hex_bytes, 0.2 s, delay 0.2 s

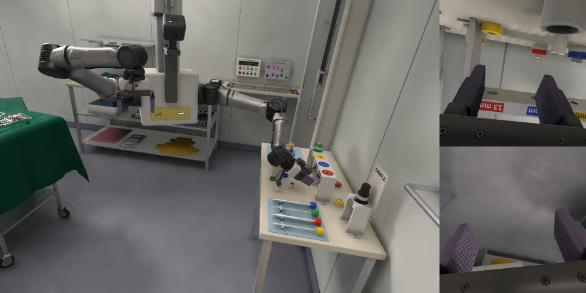R -272 280 850, 0 100 0, -94 0 -33, 94. L 446 588 970, 86 49 -13, 15 0 99, 63. Base. Camera 1464, 3 43 90, 100 -7 0

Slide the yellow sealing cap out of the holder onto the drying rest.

8008008008008008000008087FD809800800800543800800800
